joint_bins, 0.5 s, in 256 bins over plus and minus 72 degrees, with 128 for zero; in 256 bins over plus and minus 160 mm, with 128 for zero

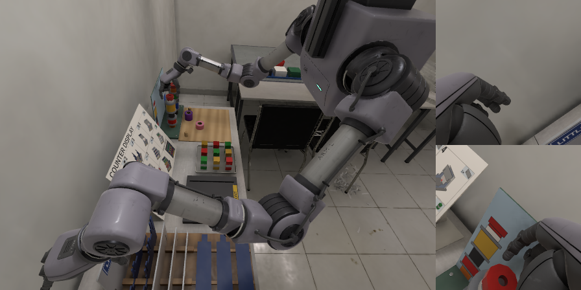R joints 24 27 82 45 -72 -23, 592 -407 1035, 1 9 -100, 94 35 4, 44, tips 15 6 124, 24 87 126, 5 43 74, -11 40 66, -27 38 59. L joints 33 27 88 29 -84 -1, 615 441 1146, 0 -2 -100, -100 1 0, 96, tips 15 12 123, 26 -105 124, 5 -106 125, -16 -106 122, -40 -102 103. Torso joints 625. Base. Camera 397 611 1633, -6 -73 -68, -100 2 7

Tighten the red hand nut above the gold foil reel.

132 126 125 127 121 112 117 128 128 128 128 128 128 128 128 128 128 128 128 128 128 128 128 128 128 128 128 128 255 128 128 128 128 128 128 128 128 128 128 128 128 128 128 128 128 128 128 128
